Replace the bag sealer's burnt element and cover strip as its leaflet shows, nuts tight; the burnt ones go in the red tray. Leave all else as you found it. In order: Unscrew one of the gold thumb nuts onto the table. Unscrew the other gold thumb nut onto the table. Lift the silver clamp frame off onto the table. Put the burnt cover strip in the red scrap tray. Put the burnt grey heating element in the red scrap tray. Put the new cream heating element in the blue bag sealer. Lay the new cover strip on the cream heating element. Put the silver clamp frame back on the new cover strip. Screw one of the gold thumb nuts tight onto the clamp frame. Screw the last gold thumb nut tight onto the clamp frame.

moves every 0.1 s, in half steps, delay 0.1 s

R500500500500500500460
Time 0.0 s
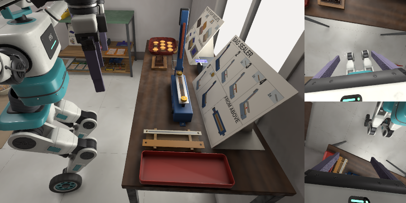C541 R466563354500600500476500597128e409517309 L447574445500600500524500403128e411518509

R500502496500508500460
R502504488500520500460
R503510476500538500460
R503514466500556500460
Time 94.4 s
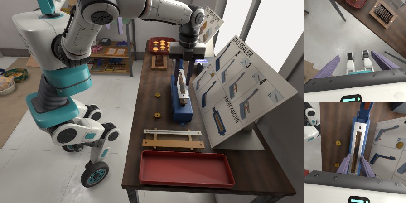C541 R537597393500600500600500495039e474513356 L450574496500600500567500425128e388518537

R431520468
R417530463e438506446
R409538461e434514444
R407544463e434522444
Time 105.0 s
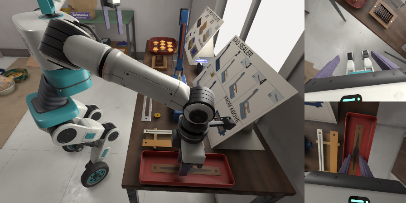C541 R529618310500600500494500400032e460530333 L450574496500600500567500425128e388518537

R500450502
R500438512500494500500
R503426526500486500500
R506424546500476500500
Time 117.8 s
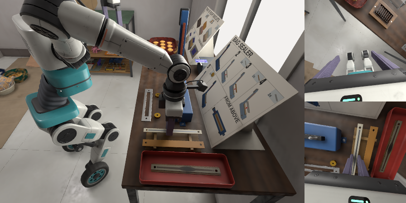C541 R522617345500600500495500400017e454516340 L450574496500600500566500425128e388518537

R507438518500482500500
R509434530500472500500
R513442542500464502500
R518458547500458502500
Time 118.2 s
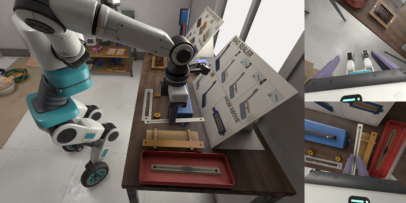C541 R523605349501600500509500400017e452514341 L450574496500600500567500425128e388518537

R518472549500456500500
R518482549502456500500
R518486547502454500500
R518492547500454500500
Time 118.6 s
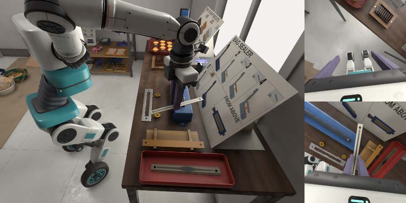C541 R527597359500600500540500408017e455514342 L450574496500600500566500425128e388518536

R518494549500456500500
R516496549500456500500
R518496547502456500500
R516496547502456500500
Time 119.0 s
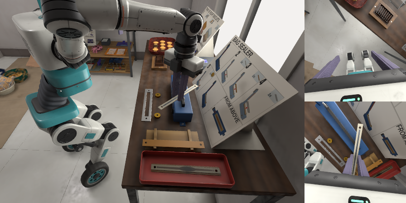C541 R531596370500600499569500428017e462517343 L450574496500600500566500425128e388518536

R518498547502456500500
R518498549500456500500
R518498549500456500500
R516500547500458500500
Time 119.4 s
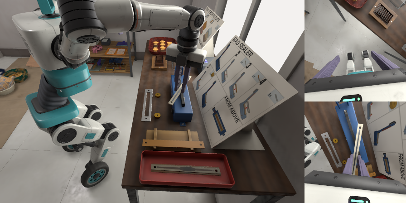C541 R534595381500600500589500455017e469520345 L450574496500600500567500425128e388518537

R516502543502460498500
R513504538502464498500
R511506532502470500500
R509510524500478500500
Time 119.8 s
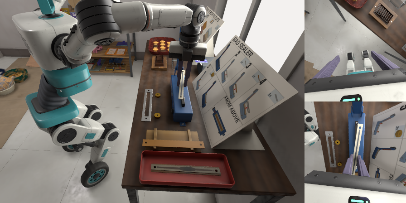C541 R537596390500600500599500484017e475523348 L450574496500600500566500425128e388518536

R506514514500488500500
R502512508
hold
hold
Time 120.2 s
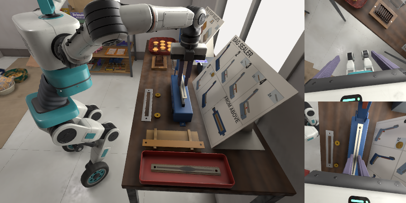C541 R539598394500600500600500495017e478524350 L450574496500600500566500425128e388518537

hold
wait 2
R500502500500498500500
R500504500
R500506500
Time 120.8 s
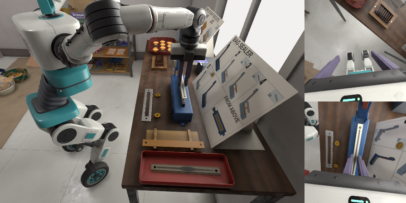C541 R539598394500600500600500496017e479524350 L450574496500600500567500425128e388518537

R500510500
R500514500
R500518500
R500520500
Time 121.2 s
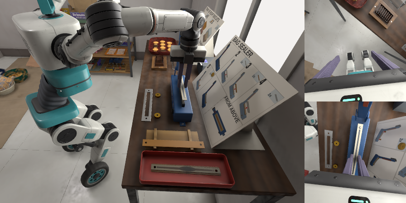C541 R539601394500600500600500496017e479525350 L450574496500600500567500425128e388518537

R500522500
R500518500
R500514500
hold
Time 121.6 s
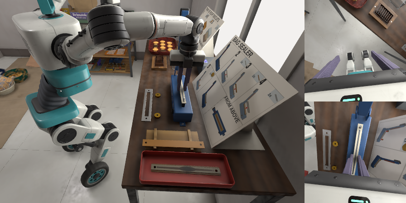C541 R539605394500600500600500496017e480527349 L450574496500600500567500425128e388518537

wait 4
R500500500500500500521
hold
hold
hold
